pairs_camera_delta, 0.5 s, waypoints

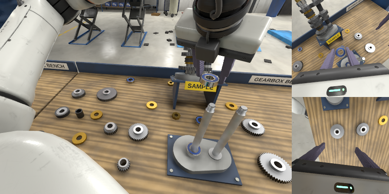R 460 111 356, 0 76 64, 35 -60 72, 128. L 166 -58 360, 34 35 87, 79 40 -47, 46. Base. Head 40 40. Camera 455, 0 -76 -65

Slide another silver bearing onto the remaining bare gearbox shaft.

R: position x=+0 y=+0 z=+0 rotation rx=+0.1 ry=+0.0 rz=+0.0 | L: position x=+51 y=+63 z=-62 rotation rx=-0.2 ry=-5.7 rz=-5.1 grip=-10 | base forward=+0 left=+0 turn_left=+0.0
